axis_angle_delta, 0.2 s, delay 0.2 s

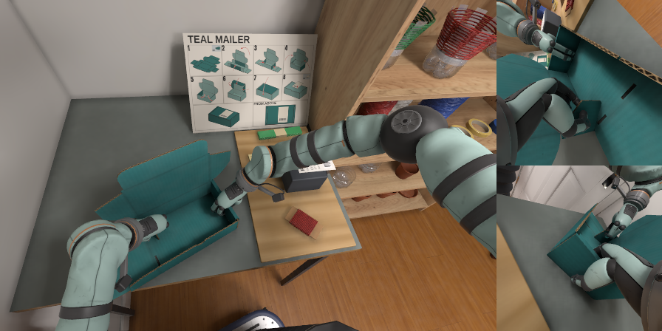R 481 -51 15, 9 4 -100, -8 100 3, 3, tips 10 34 103, 18 49 104, 4 51 104. L 493 140 39, 35 15 -93, -23 97 7, 0, tips 14 -26 92, 17 -40 90, 5 -38 53. Base. Camera 230 78 654, 47 -32 -82, -43 -90 11

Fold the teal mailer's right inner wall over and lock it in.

right position: 0.0 0.3 0.2; rotation: 0.72 0.54 0.45 0.3; gripper: 0.0; thumb: 0.0 -0.1 0.0; index: 0.0 0.1 0.0; middle: 0.0 0.1 0.0
left position: 0.0 -0.3 0.0; rotation: -0.08 -0.07 -0.99 0.5; gripper: 0.0; thumb: 0.0 0.1 0.0; index: 0.0 -0.1 0.0; middle: 0.0 0.0 0.0
base: 0.0 0.0 0.0
